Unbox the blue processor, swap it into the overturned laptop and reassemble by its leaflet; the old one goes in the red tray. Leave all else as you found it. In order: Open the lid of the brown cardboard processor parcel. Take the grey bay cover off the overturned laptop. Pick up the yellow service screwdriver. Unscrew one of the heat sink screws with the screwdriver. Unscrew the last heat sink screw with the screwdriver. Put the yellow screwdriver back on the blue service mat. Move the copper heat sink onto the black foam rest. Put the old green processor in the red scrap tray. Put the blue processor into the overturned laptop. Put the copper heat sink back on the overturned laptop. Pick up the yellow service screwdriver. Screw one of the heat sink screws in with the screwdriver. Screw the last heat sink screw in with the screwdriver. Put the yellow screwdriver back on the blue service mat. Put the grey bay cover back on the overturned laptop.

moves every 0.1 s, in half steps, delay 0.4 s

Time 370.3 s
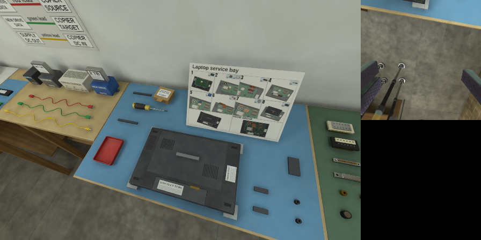C557 R524627227500600500599500488120e439596227

hold
E504510
E514536
E526569
E537597
E542609
E538599
E527572
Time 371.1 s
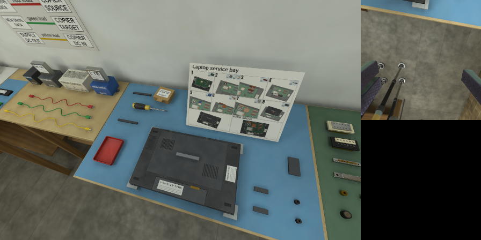C557 R524627227500600500599500488120e439596227

hold
hold
hold
hold
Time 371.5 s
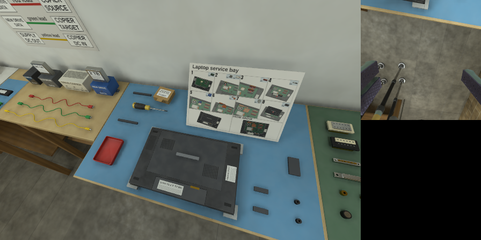C557 R524627227500600500599500488120e439596227

hold
hold
hold
B503500499
B510499497
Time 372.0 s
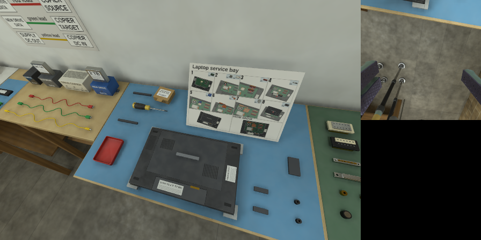C557 R524627227500600500599500488120e439596227

B521499495
B532498492
B541498490
B549497488
B557497486
B561496484
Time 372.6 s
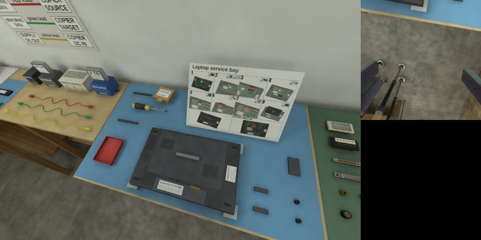C557 R526627232500600500599500487120e442596234

B565496483
B567496483
B568496483
B567496483
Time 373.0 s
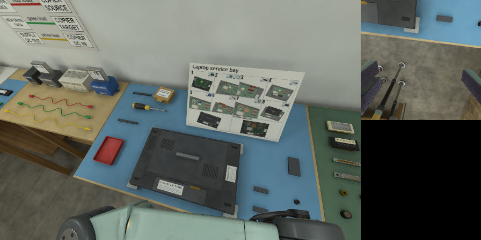C557 R536627249500600500599500483120e452596255

B564496484
B560496485
B554496486
B546497488
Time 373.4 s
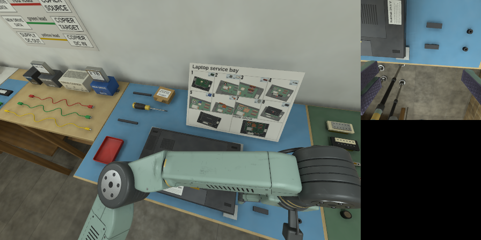C557 R549627270500600500598500478120e466596281

B538498491
B528499493
B518499495
B508499498
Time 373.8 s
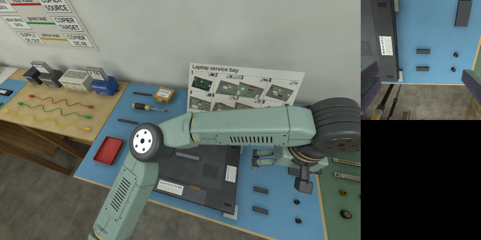C557 R562628288500600500596500474120e478596302

hold
hold
hold
hold
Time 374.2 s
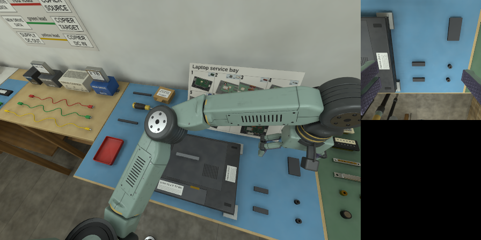C557 R567628296500600500596500472120e483596309

hold
hold
R476500517500500500460
R450500534
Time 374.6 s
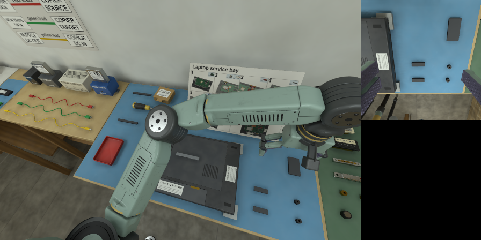C557 R567627296500600500596500472120e483596309

R427500551
R415500559
R410500563
R409500561
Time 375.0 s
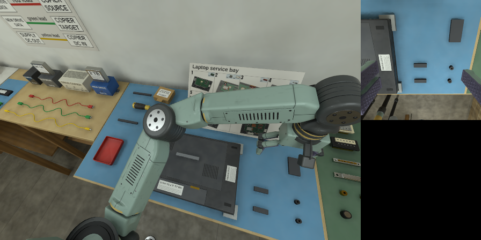C557 R562627299500600500596500472115e478596312

R409500561
R408500564
R408500564
R410500563
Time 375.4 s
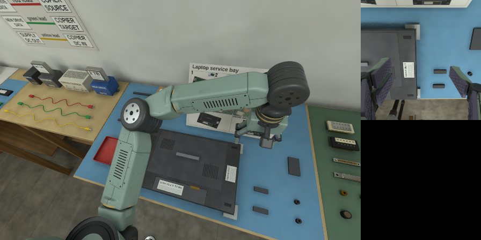C557 R543627312501600500596499472081e459598319

R411500562e413488492
R410500563e413484486
R408500559
R411502560
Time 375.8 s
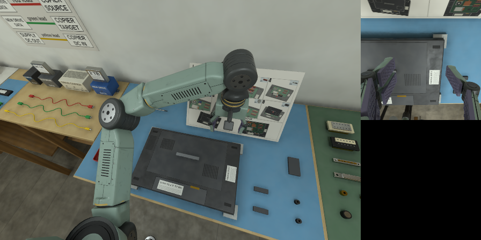C557 R524627326501600500596499472080e440601323

R410500563e431498484
R410500563e434484474
R411500560501498502500e441492476
R411500560
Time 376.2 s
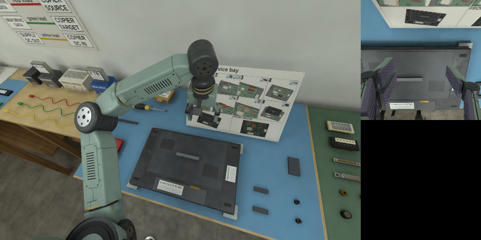C557 R504628339501600500596499472080e422601320

R408500564
R410500563
R411500560e464496481
R411502560e466482476
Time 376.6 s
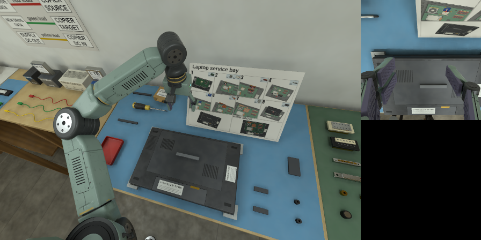C557 R484628353500600500596500473080e409600316

R413500560e475488481
R418500558
R435502546
R455500530
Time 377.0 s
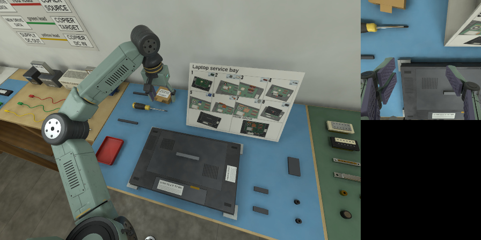C557 R465628366500600500596500473080e401600312

R478498516
R493500504
hold
hold
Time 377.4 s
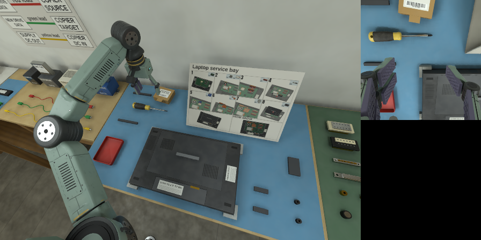C557 R450628376500600500596500473080e398600311

R498512511496496489500
R495526523490494476500
R489542536485490463500
R487550543482488453500
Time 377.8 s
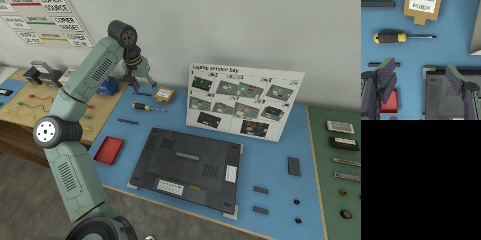C557 R449628377500600500596500473080e398600311

R483556550479486446500
R482560553478486442500
R483556548480486448500
R488546540483488457500
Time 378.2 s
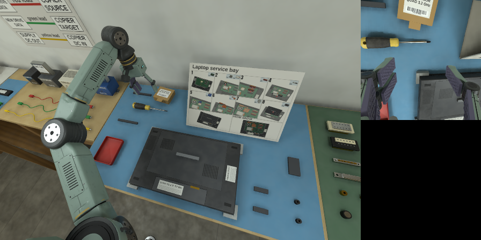C557 R447636383525596490594473481080e396611314

R491532530489490468500
R495522521493494479500
R498512511497498491500
hold
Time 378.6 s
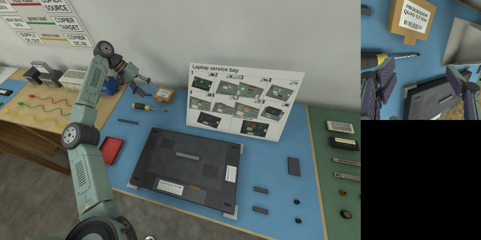C557 R444647394561577481578438496080e400625319

R500500500
hold
hold
hold
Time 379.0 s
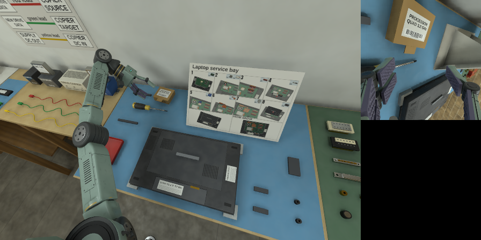C557 R443650397569570480571430501080e404627321

R512524498500498500464
R523548494
R529560492
R533556491
R533546491
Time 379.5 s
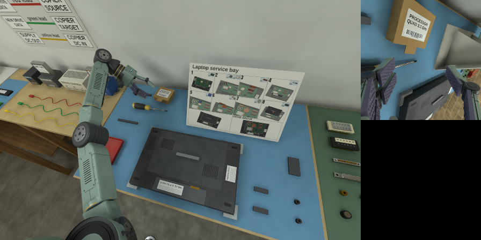C557 R444651397568570480572430501080e402629320

R527530493
R516502497502500499500
R506474498504498499500
R503456503508496499500
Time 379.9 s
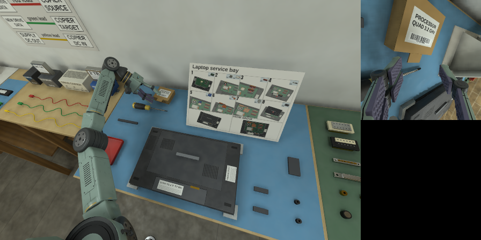C557 R450663395569570480572430501051e398638318

R505450509512496498500
R508448516516496497500
R512444523518494498500
R516446533518494498500
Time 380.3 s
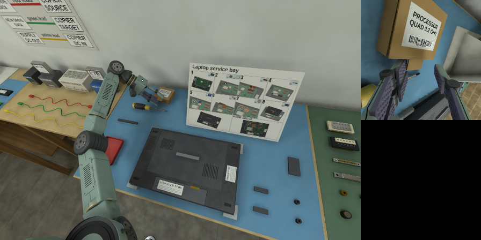C557 R453662394569570483571430500044e396638317

R520452540521494499500
R524464545521494499500
R523470547521494499500
R523480547518496498500
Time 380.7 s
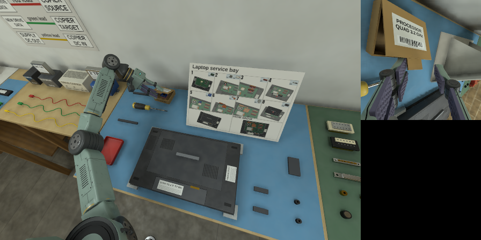C557 R455650398570571494570429495044e396633317

R520488546518496498500
R519496538516496499500
R516500533515494501500
R513502525513496500500
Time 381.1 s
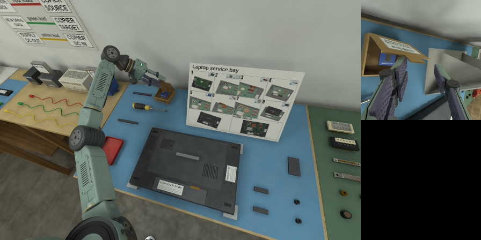C557 R460643408571570506570430487044e402628320

R508502516508498499500
R503502508
hold
hold
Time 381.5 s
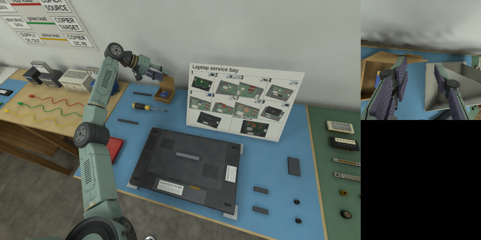C557 R464642416571569516571432481044e405628321

R493482498
R486460496
R479436495
R480426492500500500490
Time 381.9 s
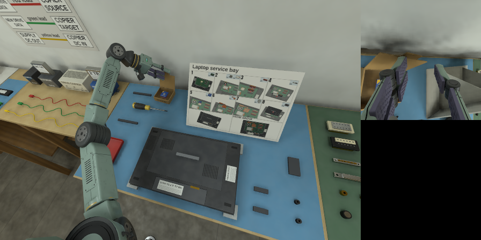C557 R465642417571568518570432480044e405629322

R493434479497494503500
R507454466493488504500
R515486446490480508500
R521512427484472510500e422502457
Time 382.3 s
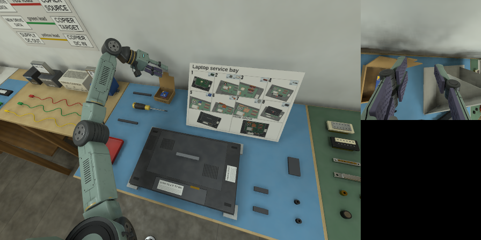C557 R461632416571568518570432480044e406621321

R524526411482468510500
R528526404481466511500
R529528401479466513500
R531530398477466514500
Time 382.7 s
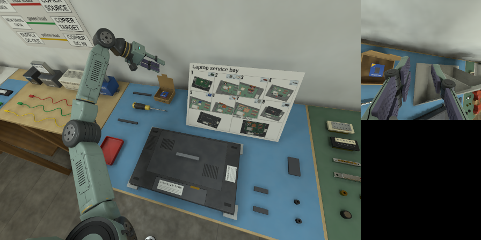C557 R463625407565572523575435492034e394619315

R530530397477464514500
R530528397477464512500
R530528397477464514500
R529526401479464513500
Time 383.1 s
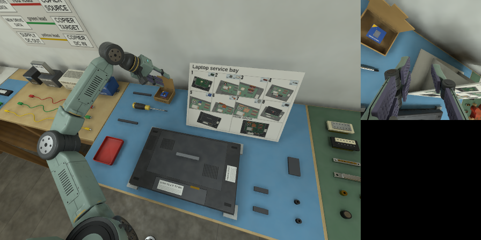C557 R469631386551581527579443521034e383614305

R529528401479464513500e513462495
R529528399477464514500e521484512
R532528396477464512500e527498524
R532526398477464514500e536510536
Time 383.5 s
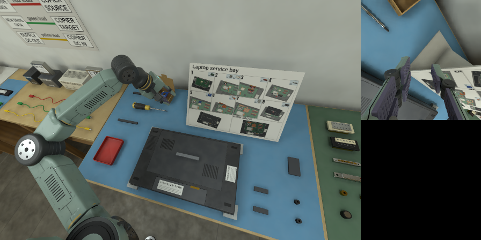C557 R475637364535590526574456550034e381603299

R531526398477464514500e540502535
R531526398477464514500e544488529
R531526398479464513500e550496534
R530526403479466513500e553494532
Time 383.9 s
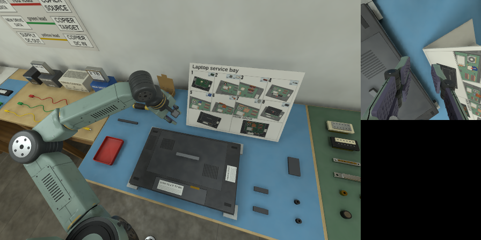C557 R482643342520596520560472575034e386602303

R527522419482472510500e543486521
R519514438486478507500e536494517
R512508462491486505500e523508517
R506504485e510508509
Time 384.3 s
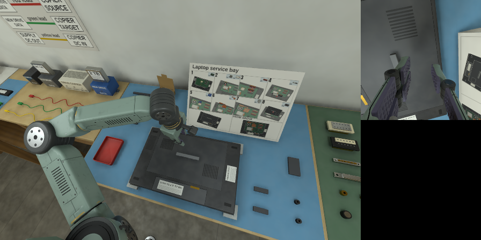C557 R488649320506599508540490591034e397600310

hold
hold
R499502503497500499496
R499518511497502499500
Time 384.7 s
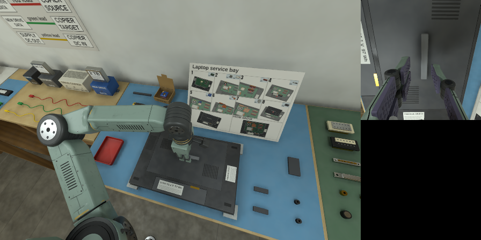C557 R491652309500600501527499596034e402600313

R498536518
R499542515500502500500
R499542509
R501532502
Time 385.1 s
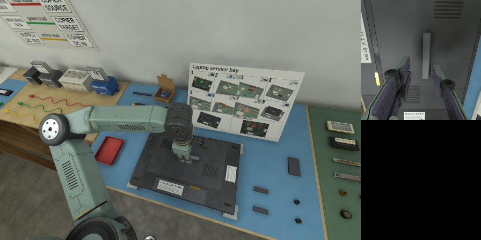C557 R491652309500600500527500596033e401601313

R500520500
R500510500
hold
hold
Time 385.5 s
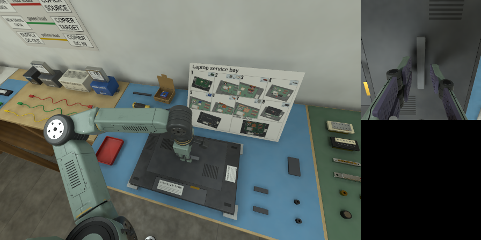C557 R491661312500600500528500596030e401605314

R500500500500500500470
hold
hold
hold
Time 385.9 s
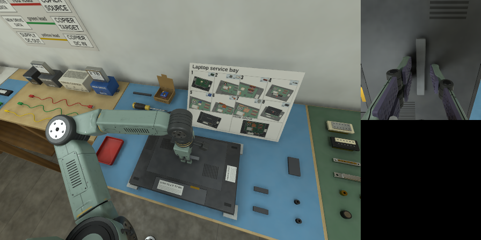C557 R491663312500600500528500596030e401606314

hold
hold
hold
hold
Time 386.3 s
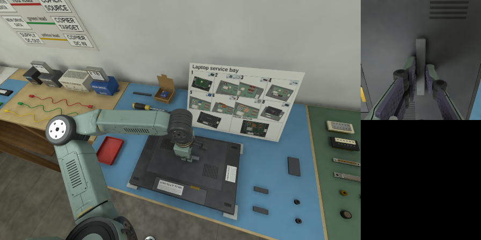C557 R491663312500600500528500596014e401606314

hold
hold
R500496500
R500492500
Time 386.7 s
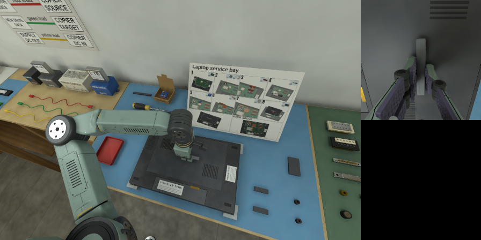C557 R491663312500600500528500596013e401606314

R500486500
R500480500
R500484500
R501486502
R500486500
R500490500
hold
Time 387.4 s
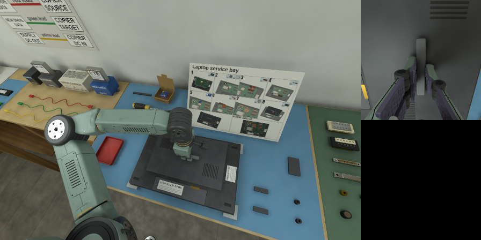C557 R491660312500600500528500596013e401604314

R500498500
hold
hold
R509500495500512500500
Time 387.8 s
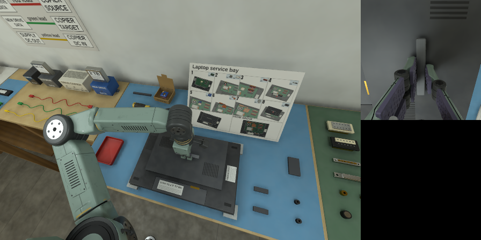C557 R491658312500600500528500596013e401604314

R519500489500526500500
R530500483500540500500
R539500478500552500500
R545502476500558500500
R548502475500562500500
